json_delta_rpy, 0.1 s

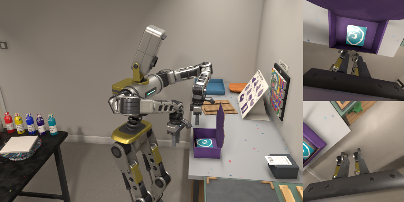R 350 -132 177, 0 0 -100, 0 -100 0, 26. L 351 134 177, 0 0 -100, 38 -93 0, 26. Base. Camera 945 -1229 961, -51 76 -40, 83 55 -3

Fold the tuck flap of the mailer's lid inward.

{"base": {"forward": 0.0, "left": 0.0, "turn_left": 3.3}}
